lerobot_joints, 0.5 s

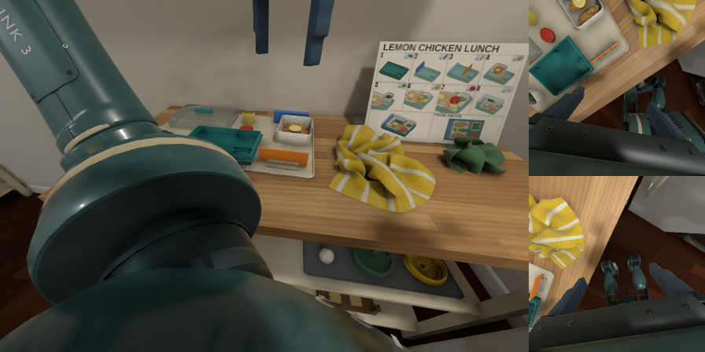R joints 141 9 -110 73 -40 98 -122, 416 -18 247, 0 0 -100, 0 -100 0, 110. L joints 17 140 17 104 -31 106 -157, 264 322 288, 0 0 -100, 0 -100 0, 110. Torso joints 266. Base. Head 58 42. Camera 74 71 321, 39 63 -67, 85 -53 0
{"right_j1.pos": 141.2, "right_j2.pos": 9.4, "right_j3.pos": -109.6, "right_j4.pos": 72.8, "right_j5.pos": -39.8, "right_j6.pos": 98.1, "right_j7.pos": -122.0, "right_grip.pos": 100, "left_j1.pos": 16.8, "left_j2.pos": 139.9, "left_j3.pos": 17.4, "left_j4.pos": 103.9, "left_j5.pos": -31.4, "left_j6.pos": 105.8, "left_j7.pos": -157.0, "left_grip.pos": 100, "t1.pos": 266.3, "forward.pos": 0.0, "left.pos": 0.0, "turn_left.pos": 0.0, "pan.pos": 58.0, "tilt.pos": 41.9}

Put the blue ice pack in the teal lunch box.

{"right_j1.pos": 141.1, "right_j2.pos": 9.6, "right_j3.pos": -109.6, "right_j4.pos": 73.2, "right_j5.pos": -39.9, "right_j6.pos": 97.9, "right_j7.pos": -121.9, "right_grip.pos": 100, "left_j1.pos": 10.8, "left_j2.pos": 133.5, "left_j3.pos": 15.3, "left_j4.pos": 101.7, "left_j5.pos": -40.9, "left_j6.pos": 103.0, "left_j7.pos": -148.5, "left_grip.pos": 81, "t1.pos": 267.9, "forward.pos": 0.0, "left.pos": 0.0, "turn_left.pos": 0.0, "pan.pos": 58.0, "tilt.pos": 41.9}
